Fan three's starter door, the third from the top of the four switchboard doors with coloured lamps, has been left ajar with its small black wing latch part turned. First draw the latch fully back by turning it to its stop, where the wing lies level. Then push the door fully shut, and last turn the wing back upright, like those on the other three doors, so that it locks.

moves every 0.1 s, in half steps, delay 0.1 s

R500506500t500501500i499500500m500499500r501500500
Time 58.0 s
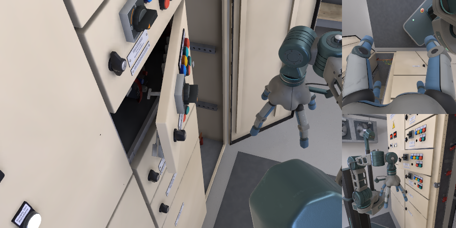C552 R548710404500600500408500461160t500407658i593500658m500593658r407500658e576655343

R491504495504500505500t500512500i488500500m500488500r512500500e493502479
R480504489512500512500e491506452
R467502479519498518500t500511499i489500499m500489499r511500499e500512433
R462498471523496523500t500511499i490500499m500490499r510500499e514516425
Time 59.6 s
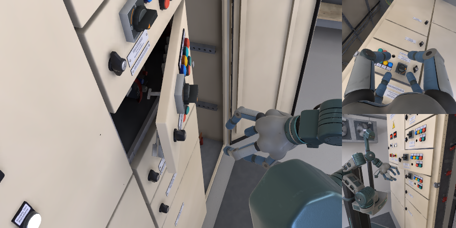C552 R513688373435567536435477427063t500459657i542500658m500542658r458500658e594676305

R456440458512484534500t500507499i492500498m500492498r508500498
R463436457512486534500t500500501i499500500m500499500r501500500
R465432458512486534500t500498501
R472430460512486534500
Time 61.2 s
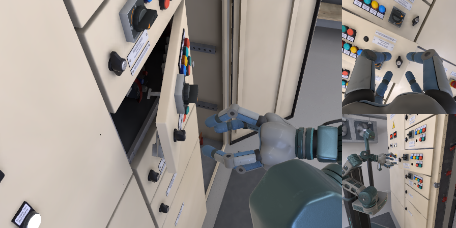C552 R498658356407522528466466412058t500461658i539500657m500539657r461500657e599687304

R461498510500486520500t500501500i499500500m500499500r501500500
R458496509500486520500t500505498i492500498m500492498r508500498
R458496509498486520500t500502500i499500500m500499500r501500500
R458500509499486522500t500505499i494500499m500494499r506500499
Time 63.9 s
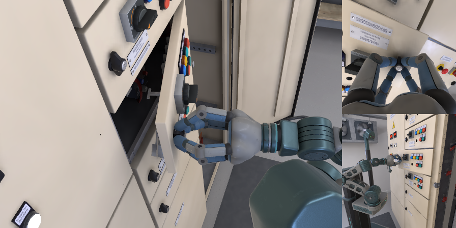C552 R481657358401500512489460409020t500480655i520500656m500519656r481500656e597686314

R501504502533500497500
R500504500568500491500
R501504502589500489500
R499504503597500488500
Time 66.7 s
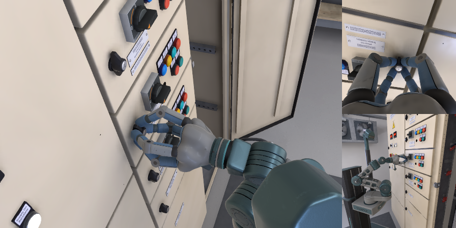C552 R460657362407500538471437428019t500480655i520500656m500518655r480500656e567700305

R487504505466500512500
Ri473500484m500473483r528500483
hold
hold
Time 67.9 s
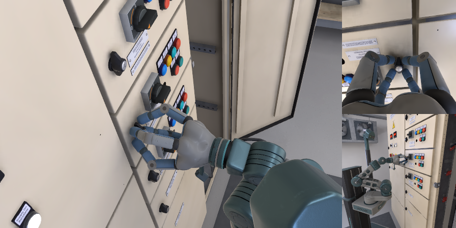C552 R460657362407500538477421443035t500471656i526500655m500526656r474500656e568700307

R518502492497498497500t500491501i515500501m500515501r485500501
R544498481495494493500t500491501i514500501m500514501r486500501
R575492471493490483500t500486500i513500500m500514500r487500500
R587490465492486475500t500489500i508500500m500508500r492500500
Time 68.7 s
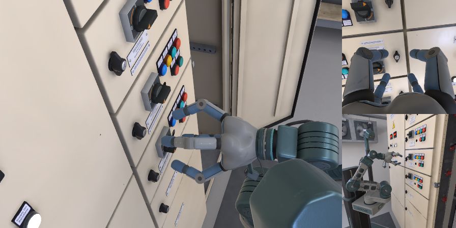C552 R482655354406521525468423445080t500451658i550500657m500550657r450500658e583700325

hold
hold
hold
hold
R499502498
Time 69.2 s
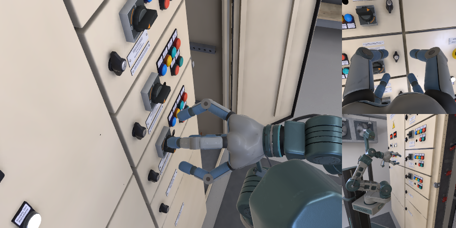C552 R483654353406525524466423445079t500451658i550500657m500549657r450500658e584698327

R498502496
hold
hold
hold
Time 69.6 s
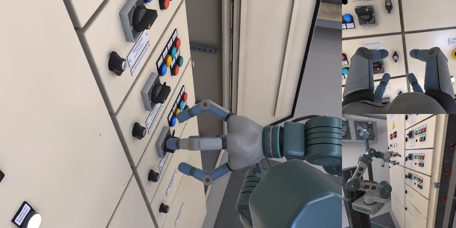C552 R483654352406525524466423445079t500451658i550500657m500549657r450500658e583698327

hold
hold
hold
hold
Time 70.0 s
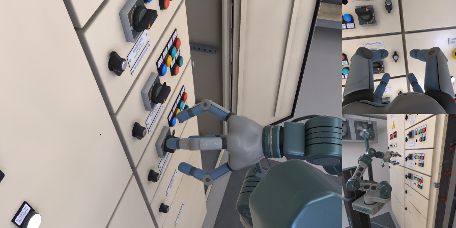C552 R483654352406525524466423445079t500451658i550500657m500549657r450500658e583698327

hold
hold
hold
hold
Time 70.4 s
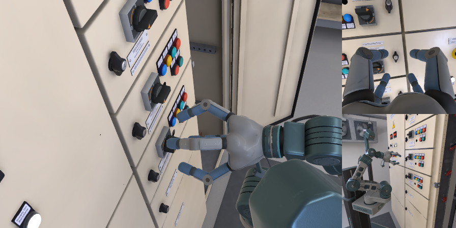C552 R483654352406525524466423445079t500451658i550500657m500549657r450500658e583698327

done
